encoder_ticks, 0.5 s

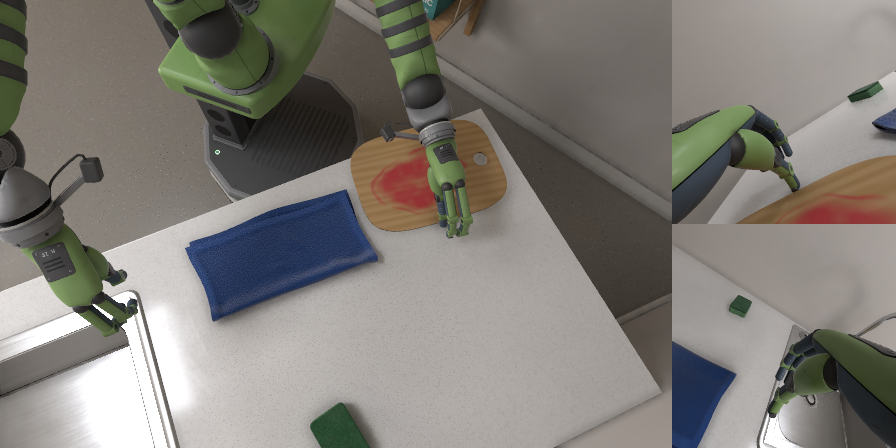R joints 46 -13 -27 105 12 36 -40, 206 -755 174, 0 0 -100, 69 -73 0, 32, tips 15 18 147, 23 65 144, 6 65 143. L joints -58 68 -22 80 -13 -32 16, 630 -422 31, 41 -53 -74, -45 58 -68, 31, tips 15 -19 147, 23 -65 144, 6 -65 144. Torso joints 402. Camera 543 -746 777, -14 31 -94, 93 38 -1
2569,1897,1740,3243,2187,2455,1596,32,15,18,147,23,65,144,6,65,143,1383,2823,1802,2961,1905,1679,2232,31,15,-19,147,23,-65,144,6,-65,144,402

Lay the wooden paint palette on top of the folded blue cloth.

2569,1897,1740,3243,2187,2454,1596,32,15,18,147,23,64,144,6,65,143,1367,2782,1796,3052,1914,1637,2217,35,14,-12,146,23,-65,143,6,-66,144,402
